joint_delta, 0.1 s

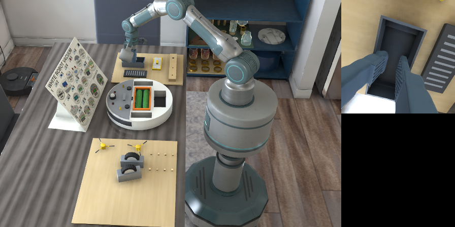R joints 36 58 72 -2 50 -34, 562 -404 791, 0 -1 -100, 3 100 -1, 19. Torso joints 129. Base. Camera 337 1475 2103, 0 -74 -67, -100 -2 2

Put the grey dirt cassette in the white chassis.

R500497501501502499503 B500500500
